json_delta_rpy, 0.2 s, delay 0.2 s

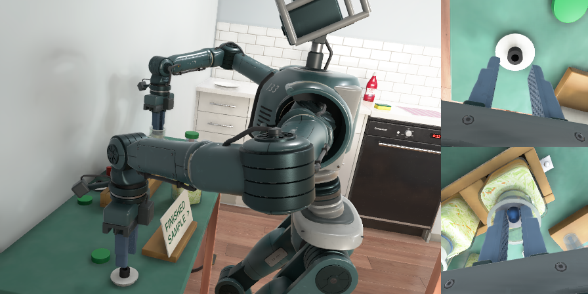R 469 -188 144, -1 0 -100, -27 -96 1, 16. L 355 368 58, 0 0 -100, -1 -100 0, 34. Base. Camera 145 936 485, 9 -95 -31, -98 -13 11

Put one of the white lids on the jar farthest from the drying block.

{"right": {"position": {"x": -0.1, "y": -0.1, "z": 12.9}}, "left": {"position": {"x": 0.9, "y": 0.1, "z": -12.0}}}
